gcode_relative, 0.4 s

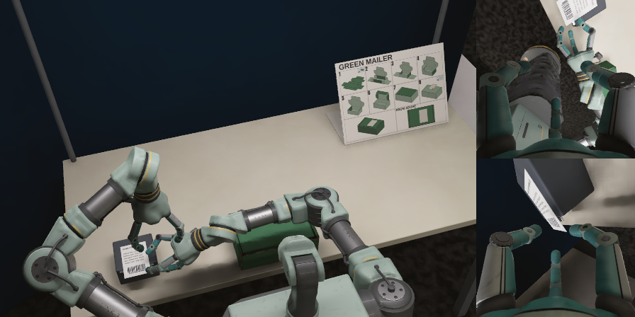R 454 280 106, 14 85 -50, -90 -11 -43, 52, tips 0 -34 147, 30 17 147, -29 17 146. L 375 251 329, 0 0 -100, 100 0 0, 89, tips 0 52 147, 45 -26 147, -45 -26 147. Base. Camera -491 229 1409, 69 -16 -70, -26 -96 -4

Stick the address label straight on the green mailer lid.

T1 G91 G1 X3.6 Y22.5 Z-15.3 A0.0 B0.0 C0.0 S52.0
T2 G91 G1 X0.0 Y0.0 Z0.0 A0.0 B0.0 C0.0 S89.0
